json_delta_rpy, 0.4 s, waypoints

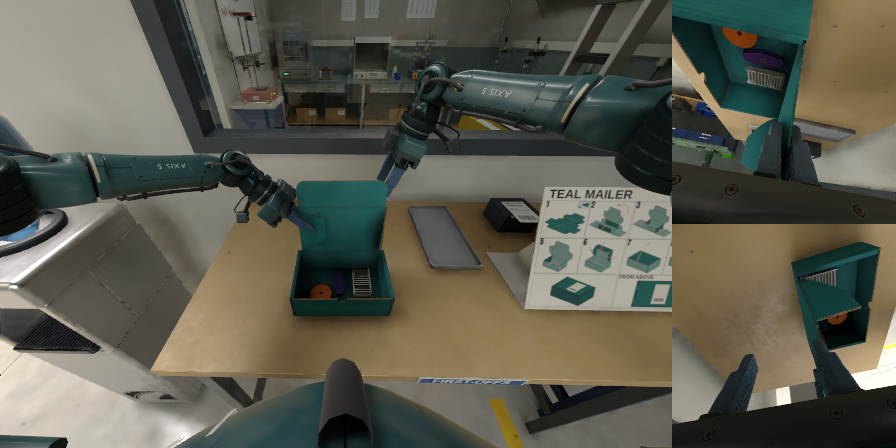R 584 -98 261, 0 33 -94, -100 1 0, 60. L 533 79 169, -1 -71 -71, 100 -1 0, 7. Base. Head 2 40. Camera 114 2 526, 77 2 -64, 3 -100 0

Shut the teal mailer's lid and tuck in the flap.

{"right": {"position": {"x": 4.4, "y": 95.2, "z": 20.7}, "rotation": {"roll": -3.9, "pitch": -0.1, "yaw": -0.3}, "grip": 0.55}, "left": {"position": {"x": 0.1, "y": -1.0, "z": -0.9}, "rotation": {"roll": 0.1, "pitch": -0.4, "yaw": 0.1}, "grip": 0.04}, "head": {"pan": -0.1, "tilt": -0.7}}
